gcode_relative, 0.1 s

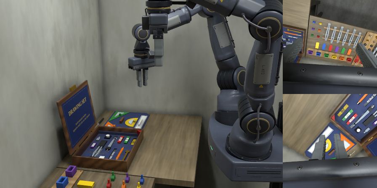R 461 -138 274, 0 0 -100, 80 60 0, 17. L 374 323 496, 0 0 -100, 0 100 0, 110. Base. Camera 351 1213 695, 8 -94 -33, -100 -8 -3

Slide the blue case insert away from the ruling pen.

T1 G91 G1 X-1.2 Y0.3 Z0.6 A-0.1 B-0.1 C0.0 S16.6
T2 G91 G1 X-1.5 Y0.4 Z0.3
M100 (base) 8.1 -10.8 -1.1
